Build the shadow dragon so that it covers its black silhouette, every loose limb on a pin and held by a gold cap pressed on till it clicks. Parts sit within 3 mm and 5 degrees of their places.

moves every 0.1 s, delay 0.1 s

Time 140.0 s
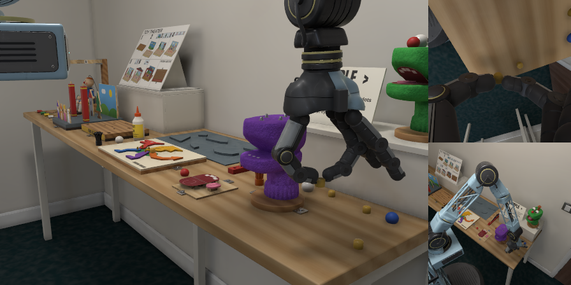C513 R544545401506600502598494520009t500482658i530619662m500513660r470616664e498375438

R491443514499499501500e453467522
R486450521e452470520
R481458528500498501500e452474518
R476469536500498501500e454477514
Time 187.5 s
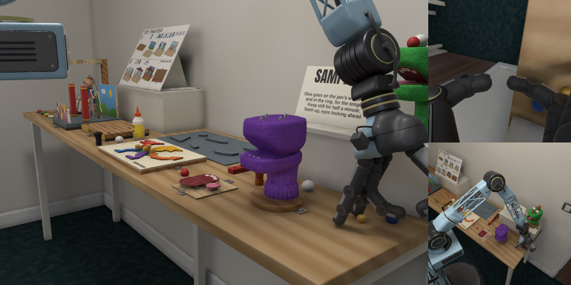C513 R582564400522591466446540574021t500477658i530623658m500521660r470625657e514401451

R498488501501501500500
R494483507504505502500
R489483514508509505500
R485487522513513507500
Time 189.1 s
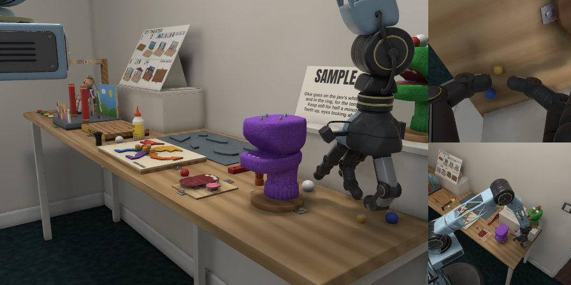C513 R571567424499600505479495598021t500477658i530623658m500521660r470625657e517396417

R500510500
R500513500
R499514500
R499511500
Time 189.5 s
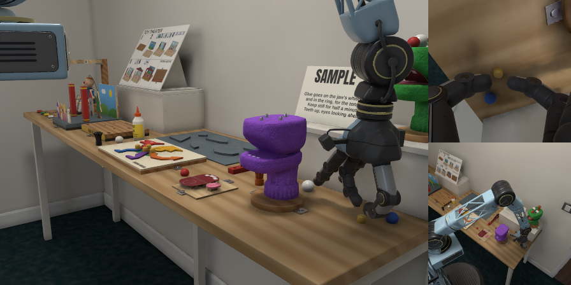C513 R571571424499600505479495598021t500477658i530623658m500521660r470625657e518399417

R500508500t500502500m500498500
Rt500505500m500495500
R500502500
Rt500504500m500495500
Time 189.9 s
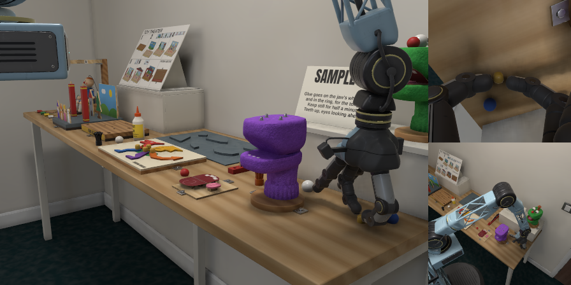C513 R571574424499600505479495598016t500479658i530623658m500518660r470625657e520402416

Rt500503500m500495500
Rt500503500m500495500
R500500500t500503500m500495500
Rt500500499i500501499m500499499r500499501
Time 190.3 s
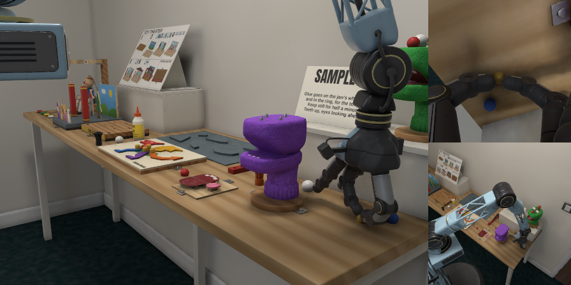C513 R571574424499600505479495598009t500482658i530623658m500514661r470625657e520402416

Ri500499501m500498498r500496504
Ri500498502r500494505
Rt500502500i500498502m500497499r500494505
R500499500t500502500i500498502r500497502
R500492500r500497502
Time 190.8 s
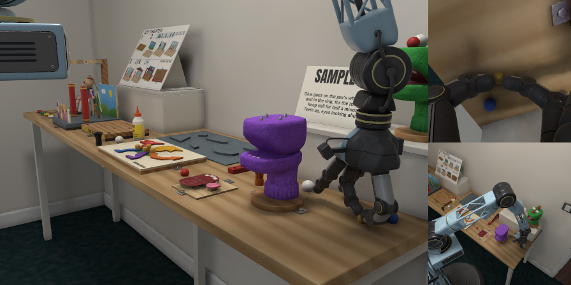C513 R571575424499600505479495598009t500481658i530622660m500513660r470619661e520402416

R500483500
R500472500
R500462500
R498450501500501500500i500499500r500499501
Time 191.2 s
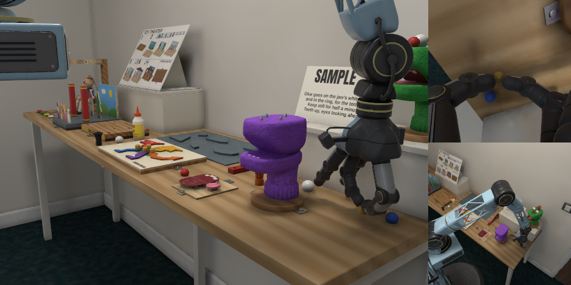C513 R571568424499600505479495598009t500482658i530620661m500513660r470617663e517397416

R498442502e471459503
R495439504500501501500e468458506
R493440508500502501500i500497502r500499501e466460508
R487442514500505501500e463461511
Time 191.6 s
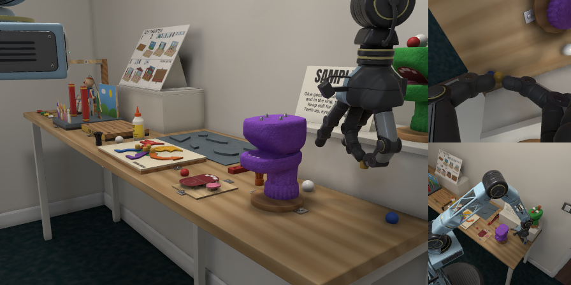C513 R570541425500600505481495598009t500482658i530619662m500513660r470616664e501375418

R480447521500507501500e461464515
R472457529500510501500
R466469536500512501500
R461481542500514501500
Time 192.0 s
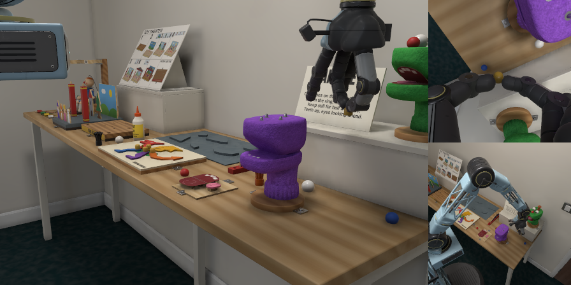C513 R562522434500600506491494599009t500482658i530616664m500513660r470615665e488364423

R458490544500514501500
R457498545500514501500
R458503545500515501500
R458507544500515501500
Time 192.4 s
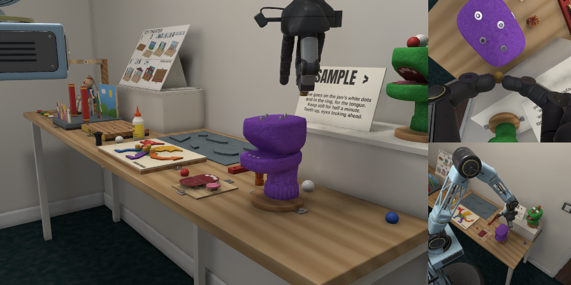C513 R542517455501600506515494599009t500482658i530616664m500513660r470615665e472355437

R458509544500514500500
R458511544500514500500e481498533
R458512544500514500500
R459513543500514501500
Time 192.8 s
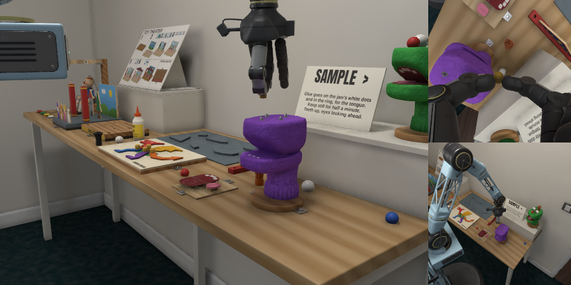C513 R524521474503600505537495593009t500482658i530616664m500513660r470615665e464354451

R460514541500514501500
R462515540500513500500
R462515540501512500500
R462515540501513500500
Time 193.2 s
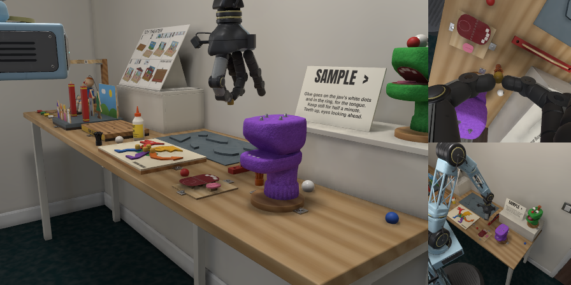C513 R509526490503600504553495585009t500482658i530616664m500513660r470615665e459355462

R462516539500513500500
R461517541500513500500e486510531
R460518543500514500500e491511526
R461518542501514500500e491513526
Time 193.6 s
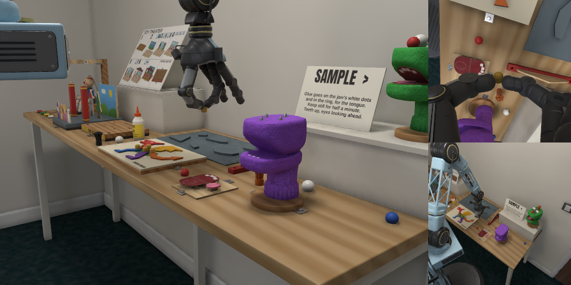C513 R492533508504600503569495573009t500482658i530616664m500513660r470615665e451359476

R459519542501514501500e488515528
R459519542501514500500e483516531
R461519541501513500500e476518534
R462519540500513500500e470519535
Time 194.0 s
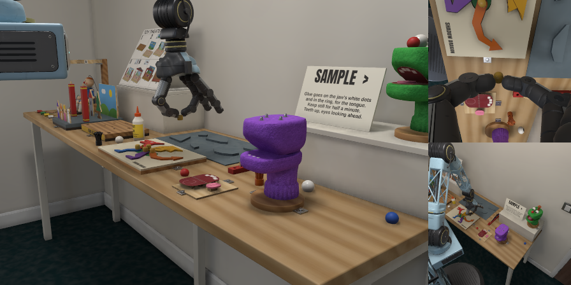C513 R475542526505600503582495556009t500482658i530616664m500513660r470615665e445365489

R461520541500514500500e466521535
R460521542501514500500e463523534
R461522542501514500500
R463523538501512500500
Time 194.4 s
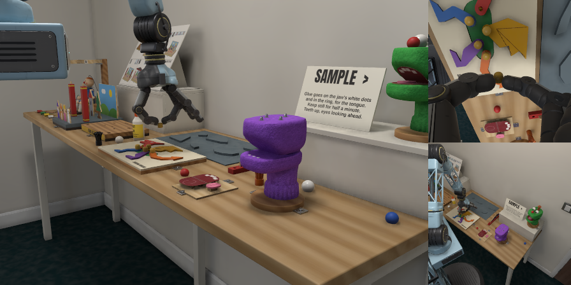C513 R458550544505600502592495538009t500482658i530616664m500513660r470615665e430375505

R468522533501511500500
R476520525501508500500
R486519515501505500500
R493515507
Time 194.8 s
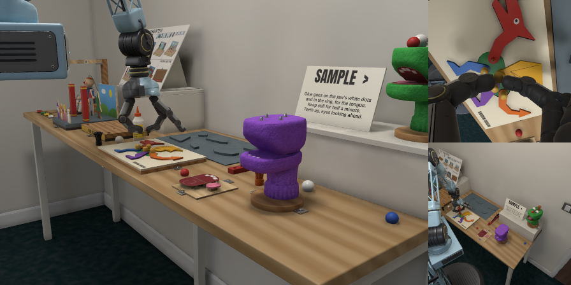C513 R444560559505600501597495522009t500482658i530616664m500513660r470615665e416386516

R498507502
R500501500500500500500
hold
hold
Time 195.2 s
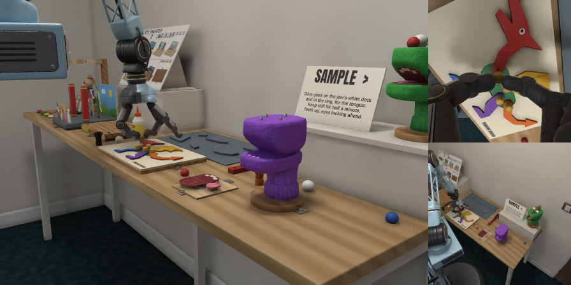C513 R443564561505600501598495520009t500482658i530616664m500513660r470615665e415389519

R500503500
R500506499
R500508500
R500507500
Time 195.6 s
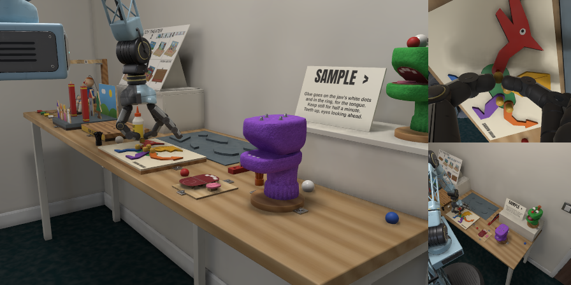C513 R443565561505600501598495520009t500482658i530616664m500513660r470615665e416390520

R500506500
R500505500
R500503500
hold
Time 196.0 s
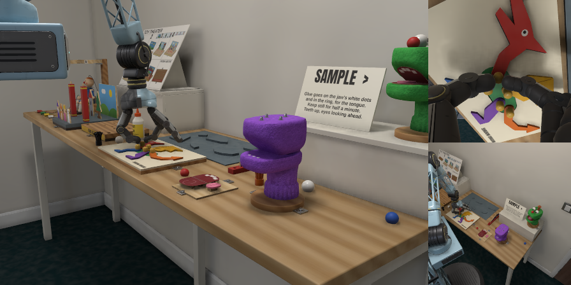C513 R443568561505600501598495520009t500482658i530616664m500513660r470615665e416393521

hold
Rm500498499
R500499499t500501500m500499500
Rt500499500m500501500
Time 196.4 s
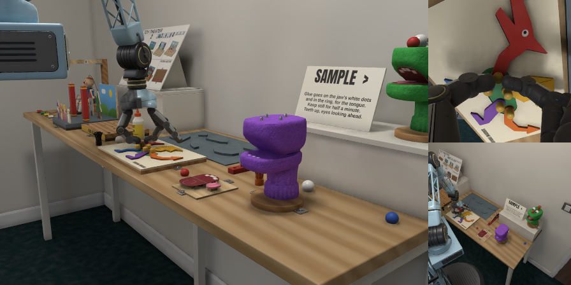C513 R443568561505600501598495520009t500482658i530616664m500513660r470615665e416393521

hold
Rt500498500m500502500
Rt500496500i500504497m500505500r500504497
Rt500494500i500506495m500507500r500506495
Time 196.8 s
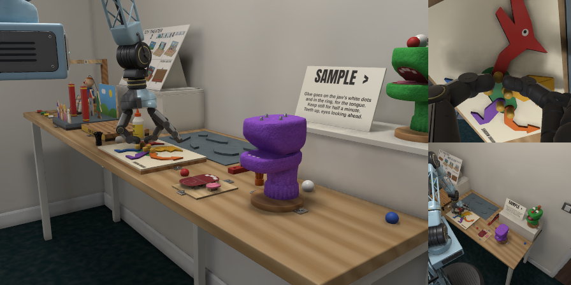C513 R443568561505600501598495520011t500481658i530616664m500515661r470615665e416393521

Rt500496500i500507495r500507494
Ri500505496r500506495
Ri500503497
hold
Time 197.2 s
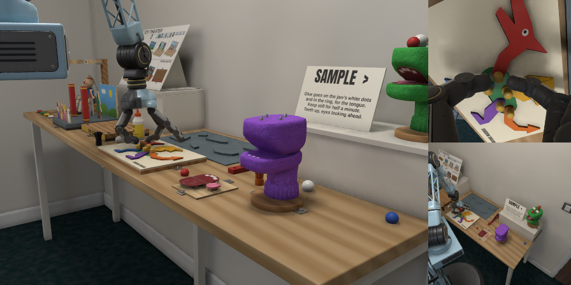C513 R443568561505600501598495520021t500476658i530624658m500521661r470622659e416393521

Ri500504496r500501499
Rt500501500i500505496
hold
Ri500505496
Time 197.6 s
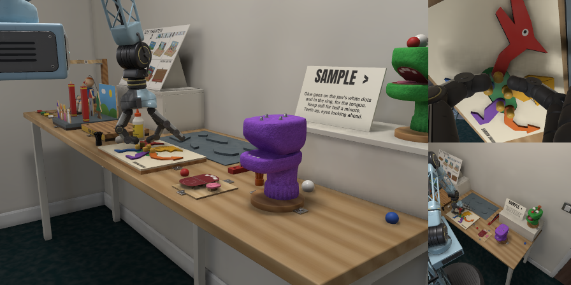C513 R443568561505600501598495520022t500476658i530622659m500521661r470625657e416393521

Ri500501498
R500499500
R500495500i500501499
R500491500t500502500i500503497m500497500
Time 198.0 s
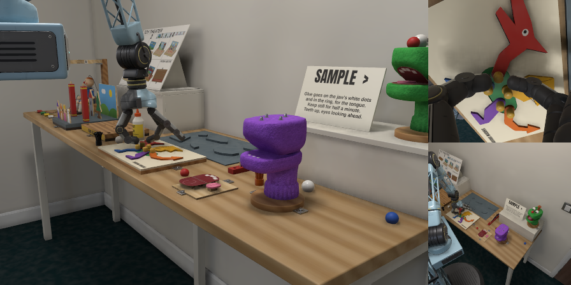C513 R443568561505600501598495520021t500477658i530622660m500521661r470625657e416392521

R500492500500496500500t500505500m500494500
R500495499500491500500
R501497499500485501500t500505500m500494500
R500498499500483501500m500494499
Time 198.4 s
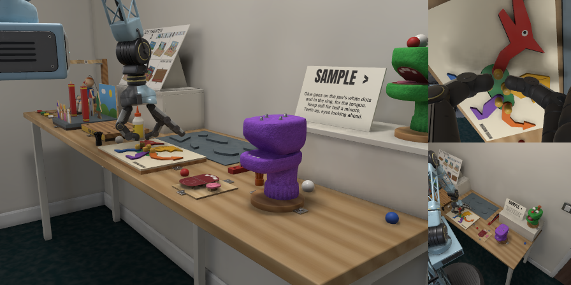C513 R443565561505600501596495527014t500480658i530621661m500517661r470625657e417390519

R501500499500485501500t500504500m500494500
R500502500499488501500t500504499m500494499
Rt500504499m500495500
R500500500500498500500t500505500
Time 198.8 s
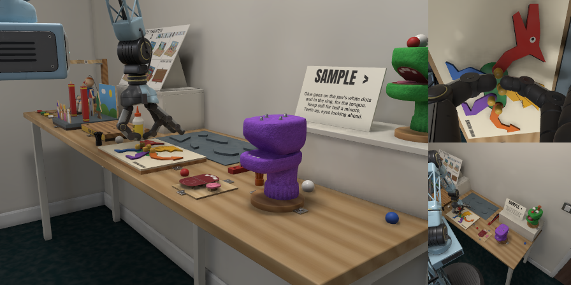C513 R443565560504600502588496548003t500484658i530620661m500510660r470625657e422389518

Rt500504500
Rt500505500
Rt500501499i500504497m500497499r500499501
Ri500502498m500496498r500496504
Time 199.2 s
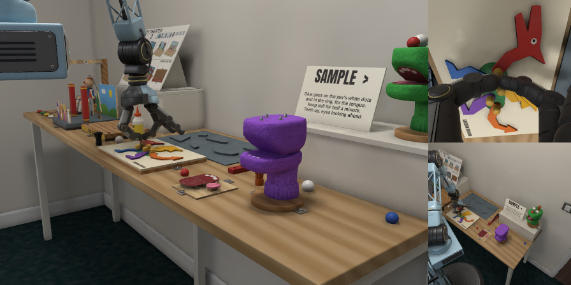C513 R443565561503600502587496549000t500488659i530620661m500508661r470625657e422389518

R500501499i500500499m500496498r500494505
R500505500t500501499i500498501r500495504
R500509500i500495504
R500512500r500497503
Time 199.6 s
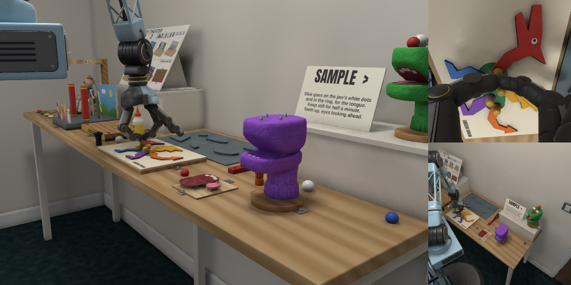C513 R443566560503600502587496549000t500487658i530621660m500507660r470619661e422390519

R500512500i500496503r500497502
R500515499i500497502
R500519499r500499501
R500518499r500499500
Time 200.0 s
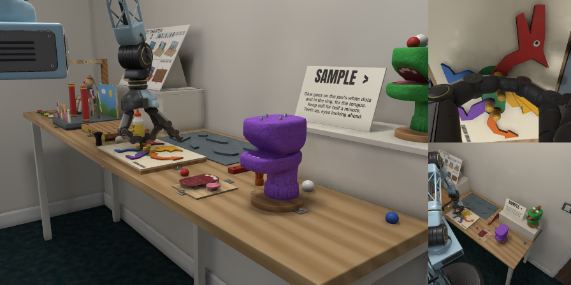C513 R443569561503600502587496549000t500489654i530616664m500507657r470616664e423393521

R501514499
R501504499r500499500
R500493499r500501500
R500489497
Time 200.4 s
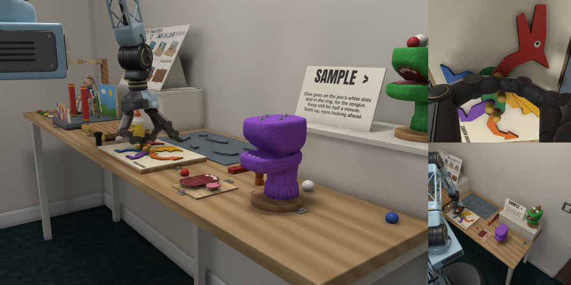C513 R443569561503600502587496549000t500488655i530615664m500507658r470615664e423392520

R499489495500499500500
R496493490500496500500r500499500
R494496486500494500500r500502498
R494499485500495500500r500501499
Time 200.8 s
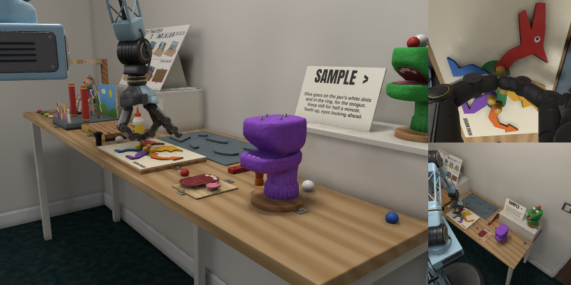C513 R442565558503600502585496552000t500487658i530615664m500507660r470615665e422388517

R496501487500496500500r500499500
R498502494r500498501
Rr500499501
hold
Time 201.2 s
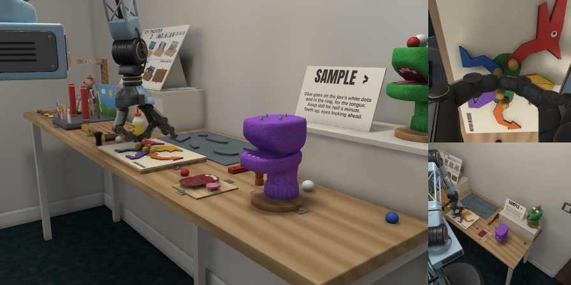C513 R440565554503600502582496556000t500487658i530615664m500507660r470615664e423387516

hold
R501505499
R501510499500500501500
R501513499
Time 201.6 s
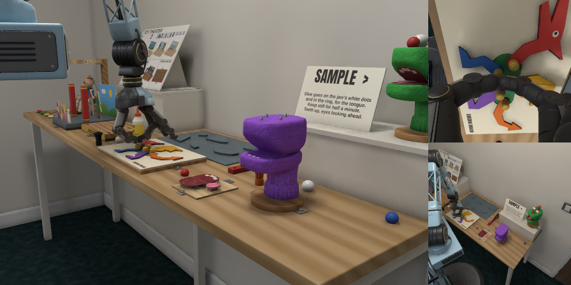C513 R440567553503600502583496556000t500487658i530615664m500507660r470616664e424389518

R500512499
R500515499
R500518500
R500517500
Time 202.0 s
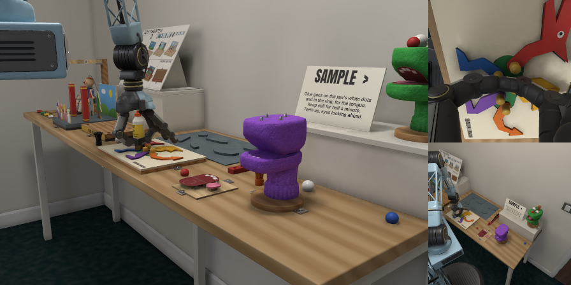C513 R440569553502600503583497556000t500488654i530615664m500507657r470616665e425390519

R500515500m500498503
R500504500
R501493500
R503489500499499499500
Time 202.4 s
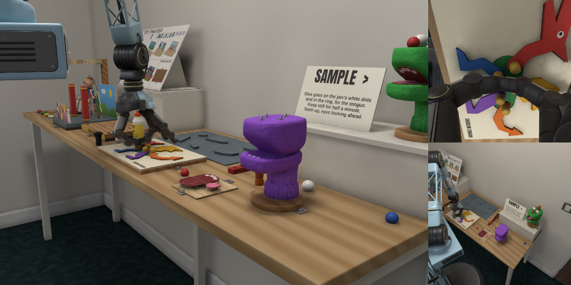C513 R440568553502600502583497556000t500488657i530615664m500507659r470616665e425389518

R505489499500497499500
R511493499500493500500m500497499
R519497500500490500500
R519500500500490500500
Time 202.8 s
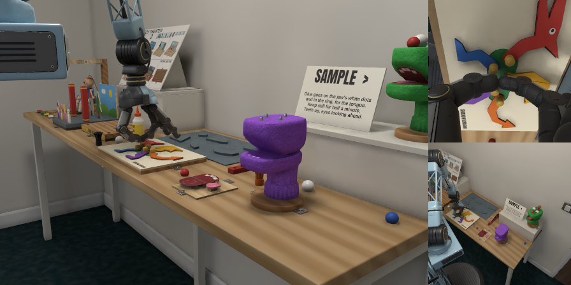C513 R444565553503600502578496562000t500487658i530615664m500507660r470616665e426387516

R514501499500492501500
R508501500500495500500
hold
R499500500500500500500
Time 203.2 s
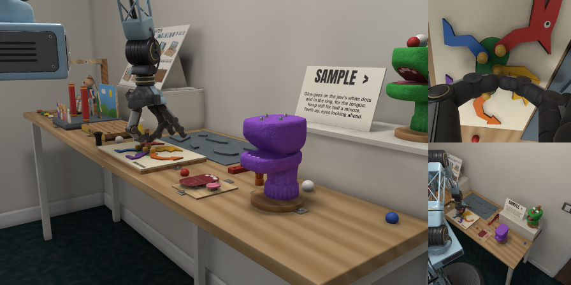C513 R449565553503600502571497570000t500487658i530615664m500507660r470616665e433387515

hold
hold
R500505500
R500510500
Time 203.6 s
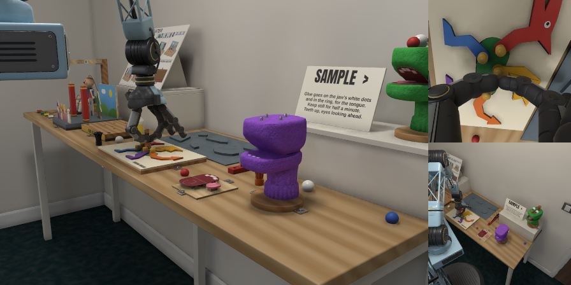C513 R449566553502600502572497570000t500487658i530615664m500507660r470616665e433387515

R500513500
R500513500
R500516499
R500518499
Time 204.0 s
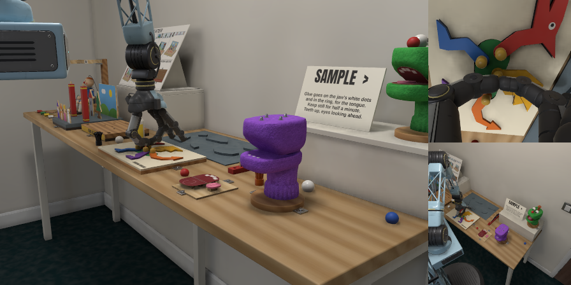C513 R449569553502600503572497570000t500488655i530615664m500507658r470616665e434390517

R500518499
R500515499
R500505499
R500494499
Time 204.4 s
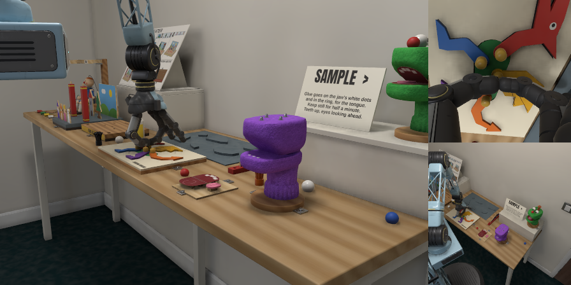C513 R449569553502600503572496570000t500488654i530615664m500507656r470616665e434391517

R499489497
R499489494
R498493487
R498497482
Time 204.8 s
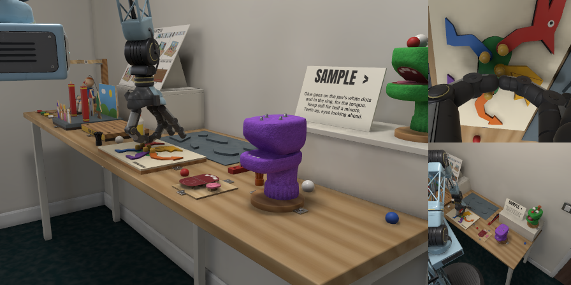C513 R449565550502600502572497570000t500487658i530615664m500507660r470616665e433387514

R498499483
R498501486
R499502492
hold
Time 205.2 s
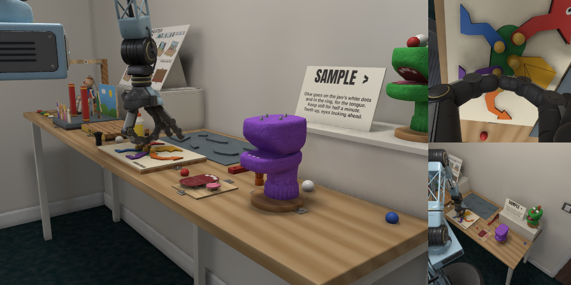C513 R448565545502600503572497570000t500487658i530615664m500507660r470616665e434385513

R500500499
hold
R500501500
R500505500
R500509500
R500512500
